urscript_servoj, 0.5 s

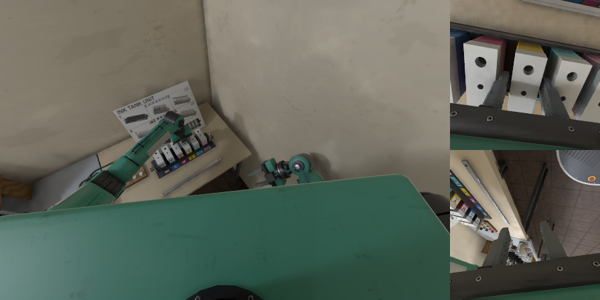R joints -21 24 -4 130 -121 86 -101, 316 -160 185, 4 67 -74, -82 -40 -41, 44. L joints 35 22 -49 77 40 -88 65, 604 179 78, 0 0 -100, 47 -88 0, 46. Torso joints 855. Base. Head -6 61. Camera 120 -7 828, 49 -5 -87, -11 -99 0
servoj([-0.3628, 0.4134, -0.0775, 2.2642, -2.1031, 1.5090, -1.7682]) # right
rq_move(154) # right
servoj([0.6159, 0.3915, -0.8599, 1.3402, 0.6993, -1.5352, 1.1271]) # left
rq_move(149) # left
set_torso([0.855])
set_base([0.000, 0.000, 0.0000])
set_head([-0.1056, 1.0575])

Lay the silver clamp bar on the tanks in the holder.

servoj([0.6209, 0.3990, -0.8531, 1.3638, 0.7061, -1.5587, 1.1326]) # left
rq_move(154) # left
set_base([0.000, 0.000, -0.0002])
set_head([-0.1043, 1.0575])
